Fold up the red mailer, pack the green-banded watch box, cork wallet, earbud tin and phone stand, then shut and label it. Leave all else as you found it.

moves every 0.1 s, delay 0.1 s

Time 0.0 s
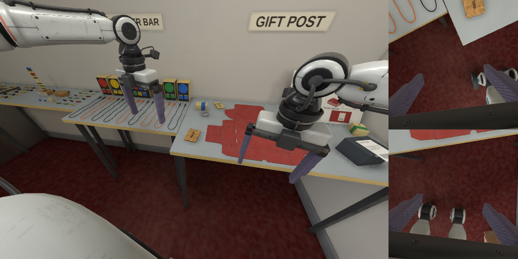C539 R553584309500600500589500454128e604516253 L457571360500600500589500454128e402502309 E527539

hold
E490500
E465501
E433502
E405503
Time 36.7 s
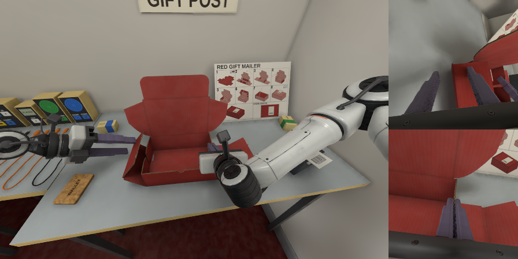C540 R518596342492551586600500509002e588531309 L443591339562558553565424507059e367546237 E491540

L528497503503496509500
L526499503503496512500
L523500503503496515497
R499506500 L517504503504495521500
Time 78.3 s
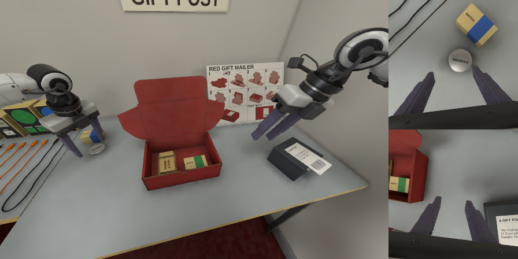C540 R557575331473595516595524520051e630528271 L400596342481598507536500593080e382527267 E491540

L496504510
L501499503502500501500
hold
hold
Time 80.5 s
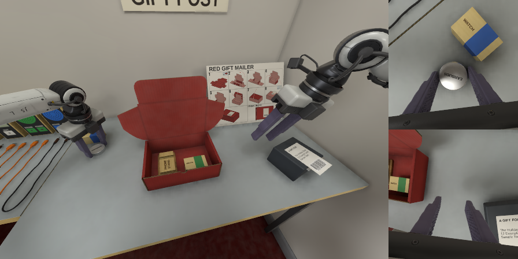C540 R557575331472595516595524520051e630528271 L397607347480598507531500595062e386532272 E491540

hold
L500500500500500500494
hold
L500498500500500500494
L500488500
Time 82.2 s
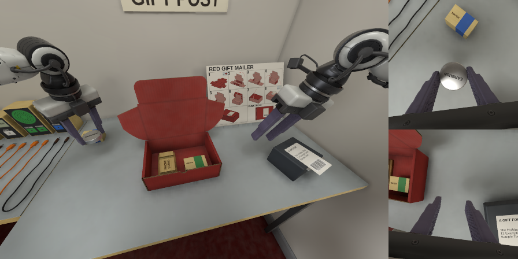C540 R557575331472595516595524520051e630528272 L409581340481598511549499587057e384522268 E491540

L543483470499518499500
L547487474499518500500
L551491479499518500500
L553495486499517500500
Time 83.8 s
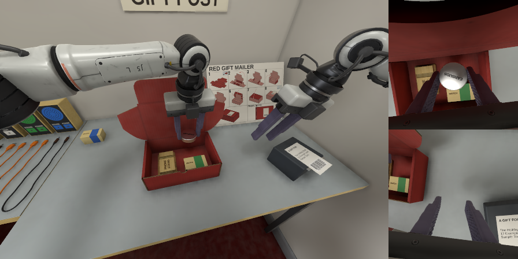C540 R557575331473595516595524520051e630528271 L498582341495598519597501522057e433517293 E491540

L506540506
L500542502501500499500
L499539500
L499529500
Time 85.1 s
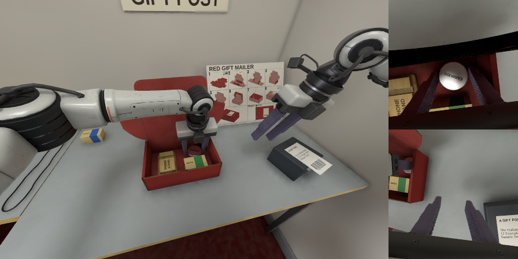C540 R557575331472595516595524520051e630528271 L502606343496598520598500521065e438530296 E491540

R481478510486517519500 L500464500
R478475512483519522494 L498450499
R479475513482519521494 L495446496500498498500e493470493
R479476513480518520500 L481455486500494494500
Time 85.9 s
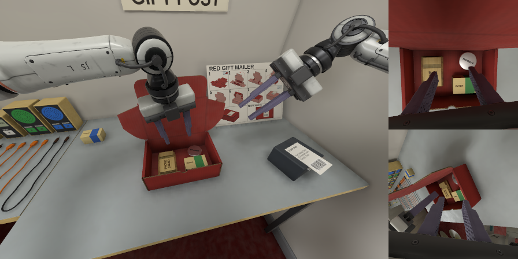C540 R541556340430571496565562456038e625528280 L488577334508597521593485534065e415516288 E491540

R479481513475512517500e490502513 L448492474495482481500
R479483512474510517500 L447492478494481480500
R480484513473509516500 L446493484492480478495
R480486514471507516500 L444493492490479476500e457522439
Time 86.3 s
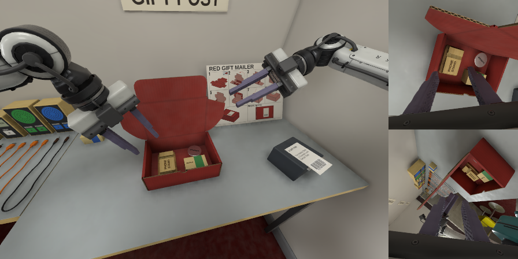C540 R531547347411543486536548420035e620529287 L463572322533592522568461562059e384524268 E491540

R479487514471505516500 L444492500487478474500
R479490514471503515500 L448492512484477472500
R478492513472502515500 L454493524481477470500
R473495508479501511500 L467493537479478469500
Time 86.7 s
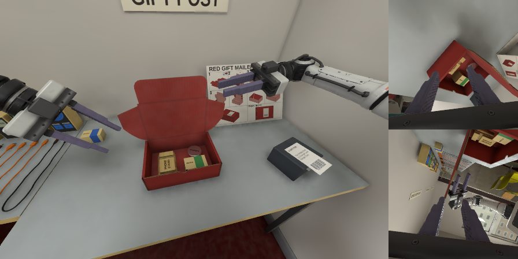C540 R522541353403512479522514404035e612535295 L439568325562576520524458588059e369534245 E491540

R469497502488501506500 L482491547477480469497
R467498496495500503500e492501506 L504491552476483471500
R470500494e494499505 L520491550478486475500
R482500496e497500502 L517495531486492485500
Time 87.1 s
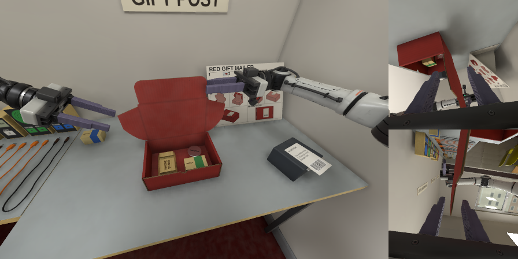C540 R508541353402500479521500402035e607540300 L434565345586548518484491598059e374540256 E491540

Re500500500 L507498510
R500499499 L502499501
hold
hold
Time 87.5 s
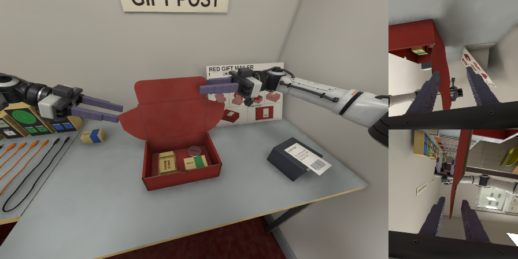C540 R505541353402500479521500402035e605539300 L437564351589542518480500598056e378541263 E491540

hold
hold
R500500500500500500465
hold
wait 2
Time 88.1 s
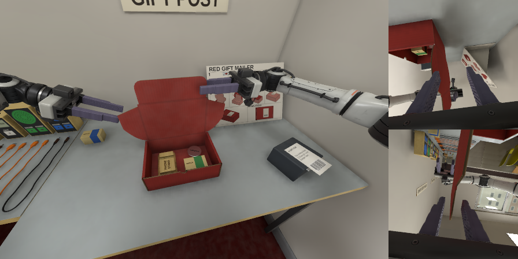C540 R505541353402500479521500402035e605539300 L437564350589542518480500598056e378541263 E491540

hold
hold
R501501497507500502500 L508500499
R502501493520500505500 L520501498
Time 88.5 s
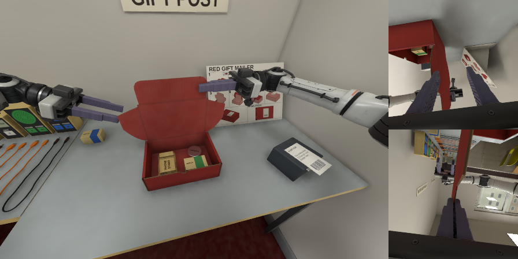C540 R505541353402500479521500402002e606539300 L437564350589542518480500598056e378541263 E491540

R502502490528500506500 L523502493501500500500
R502504491531500507500e508506494 L517501486
R502505492532500507500 L512500482
R501506493532501507500 L513500483
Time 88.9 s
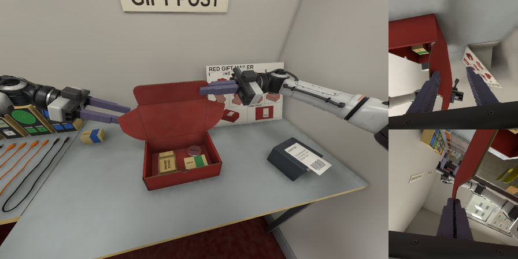C540 R506541349402500479520531407002e609542298 L445564348589542519480499598056e376542260 E491540

R501507494532502507500 L517499485
R500508495532502507500 L520499488
R500509496533502507500e506508494 L521498491e499496499
R500510497533503507500e507507493 L522498494
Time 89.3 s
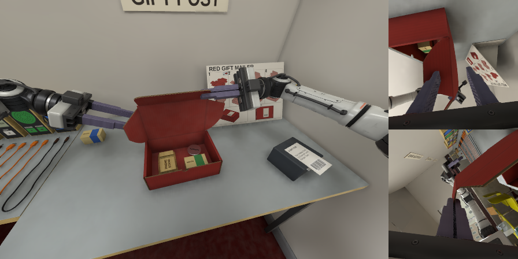C540 R507544345403499477514576437002e611546296 L452564341588543519479499598056e373542255 E491540

R500510498532503507500 L523498497500500499497
R500510499532502507500 L523500500
R499509499528501506500e499519497 L520501504499500500489
R498507499522500505500e496526497 L514501505
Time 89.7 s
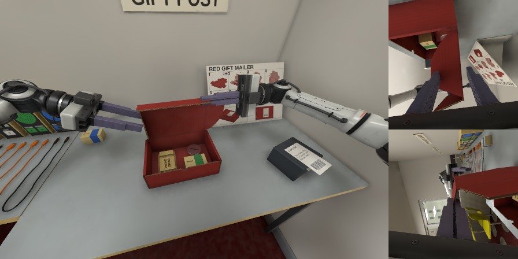C540 R507547344402500479506596474002e612550294 L460564339589542519480499598056e374541257 E491540

R498505498518500504500e491533498 L510500505500500500481
R498504499516500504500e485540498 L510500504
R499504501512501503500e485534497 L512499507500500500470
R500502501506500502500e490520498 L512498511
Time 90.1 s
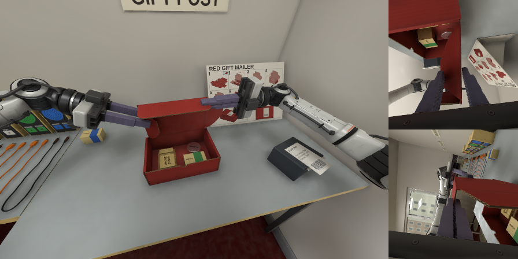C540 R507550343402501479499600506002e609564293 L466564341589543519480500598038e376541260 E491540

R498501501 L511499508500501499491
L507499504500501499495
R495500497500499500500 L505499501500500499495
hold
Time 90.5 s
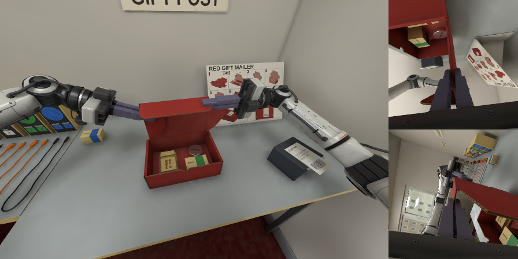C540 R508551344402500480497599514002e607569292 L469563345589543519480499598009e378541264 E491540

hold
hold
L502500500
hold
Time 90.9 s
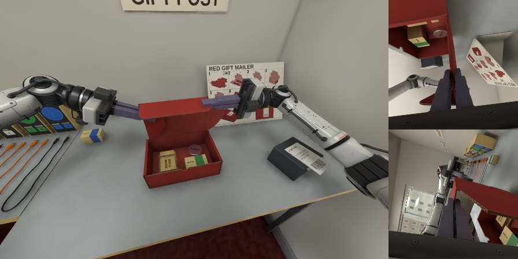C540 R508551344402500480497599514002e607569292 L469563345589542519480499598008e378541264 E491540

R496499498497499499510
R496497498491499498500e495504501
R497496498487499497521e494506501
R498497498486499497500e498500501
R499496500483500497503
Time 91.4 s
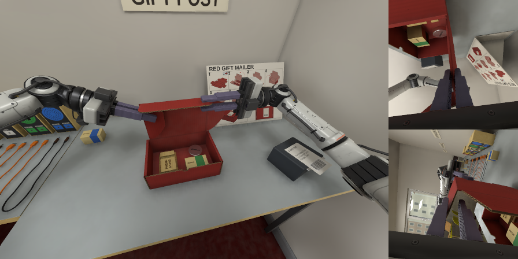C540 R507550343402500480500600503023e605570292 L470563345589542519480499598008e379541264 E491540

R499493501478500495500
R500492502474500494500
R500490503472500494500
R508492505476500495500
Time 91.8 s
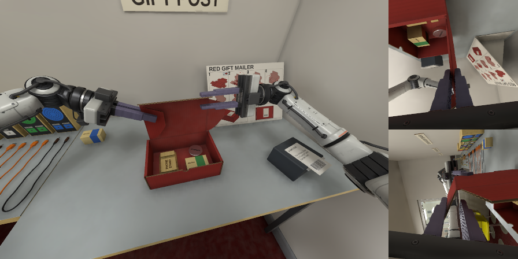C540 R507547344402500479506595471026e606567293 L470564345589542519480499598008e379541264 E491540

R524496507485500497500
R534499512489501496505
R534501517485503492500
R527505522479505486513
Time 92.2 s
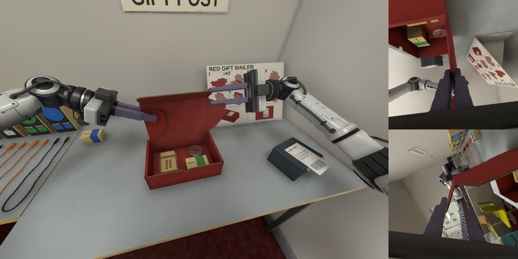C540 R514545346402500480511584447026e609563293 L470564345589542519480499598008e379541264 E491540

R519508526473506481500
R513509528470507479509
R511509528469508478500
R511509526472508480509
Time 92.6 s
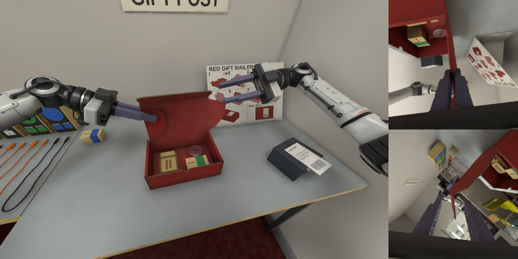C540 R525548358403520484524550417048e607553297 L470564345589542519480499598008e379541264 E491540

R509508522476507483500
R508507519479506485500
R506504514485504488500
R502502507493502494500
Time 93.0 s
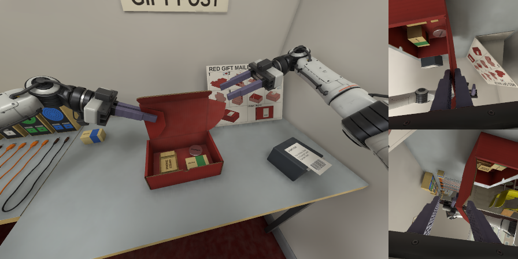C540 R530552368410539482522508403057e595541306 L470564345589542519480499598008e379541264 E491540

R500501502
hold
hold
R499511501
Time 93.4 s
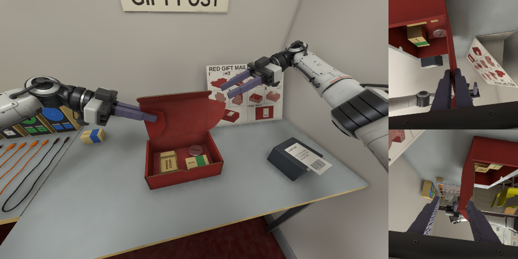C540 R530552370411542481521500402057e590538308 L470564345589542519480499598008e379541264 E491540

R498522502501499500500
R498526503
R496524502500499500500
R488516493
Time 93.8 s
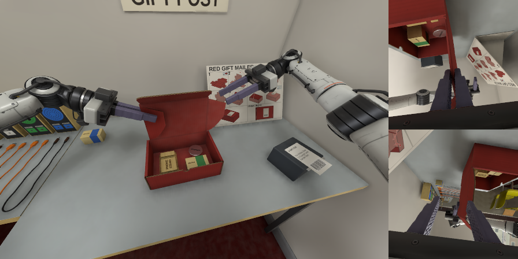C540 R530560370412543481522501402057e589541309 L470564345589542519480499598008e379541264 E491540

R480507484
R485501477e532511484
R491500472e533507483
R491500472
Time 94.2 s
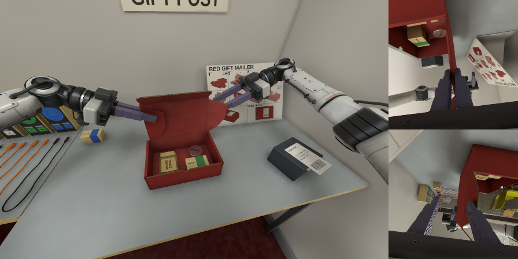C540 R524564365412543481522501402057e597546305 L470563344589542518481499598008e379541264 E491540

R485500474500499501500
R479500479
R476500483500499500488
R474500488
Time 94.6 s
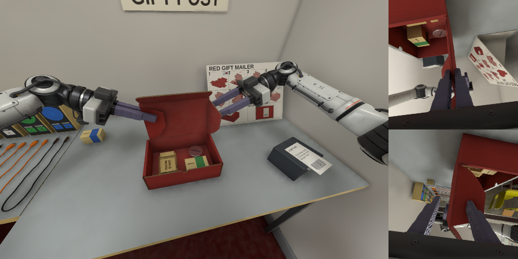C540 R518564354411542481522502402057e606549299 L470563344589542517482499598008e379541264 E491540

R472500493500500500460
R474500500500500500460
R477498507500501500460
R485498507500501501467
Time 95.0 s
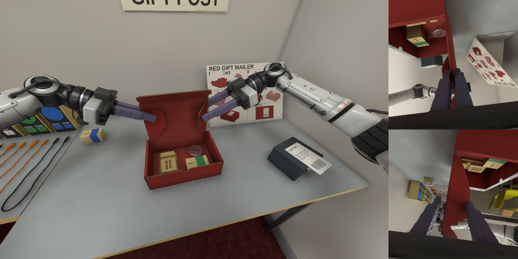C540 R507564350412543480523501403052e603550301 L470563345589542519480500598008e379541264 E491540

L501500500
hold
R500500501500501500495
R499500501500501500495
